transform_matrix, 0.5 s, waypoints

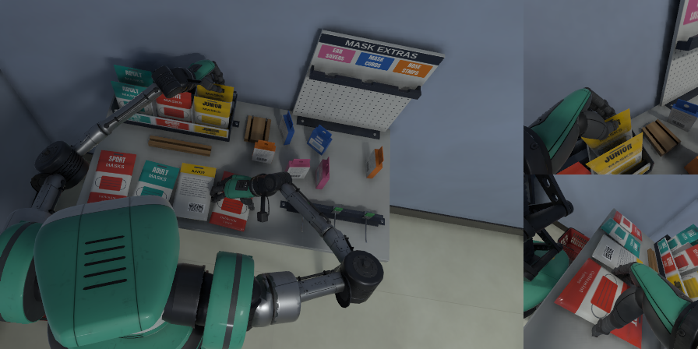R 381 -183 811, -3 2 -100, 8 100 2, 96, tips 15 -13 122, 22 108 123, 5 109 123, -13 107 121, -28 102 104. L 669 -85 996, 9 -47 -88, -97 14 -18, 0, tips 16 -40 124, 21 -54 126, 4 -52 125, -13 -49 122, -28 -49 109. Base. Camera -65 -170 2043, 41 -7 -91, 12 -98 13
right matrix: -0.996 0.084 -0.031 0.381 0.083 0.996 0.019 -0.183 0.033 0.016 -0.999 0.811; gripper: 0.096; thumb: 0.015 -0.013 0.122; index: 0.022 0.108 0.123; middle: 0.005 0.109 0.123; ring: -0.013 0.107 0.121; little: -0.028 0.102 0.104
left matrix: -0.205 -0.975 0.092 0.669 -0.869 0.138 -0.475 -0.085 0.450 -0.177 -0.875 0.996; gripper: 0.000; thumb: 0.016 -0.040 0.124; index: 0.021 -0.054 0.126; middle: 0.004 -0.052 0.125; ring: -0.013 -0.049 0.122; little: -0.028 -0.049 0.109
base: 0.000 0.000 0.000

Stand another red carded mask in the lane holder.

right matrix: -0.995 0.084 -0.044 0.380 0.084 0.996 0.006 -0.184 0.044 0.002 -0.999 0.800; gripper: 0.092; thumb: 0.015 0.009 0.126; index: 0.021 0.096 0.127; middle: 0.004 0.103 0.124; ring: -0.013 0.104 0.122
left matrix: -0.202 -0.975 0.088 0.671 -0.870 0.138 -0.473 -0.086 0.449 -0.172 -0.877 0.997; gripper: 0.011; thumb: 0.016 -0.032 0.124; index: 0.022 -0.062 0.126; middle: 0.004 -0.060 0.125; ring: -0.013 -0.057 0.122; little: -0.027 -0.057 0.109
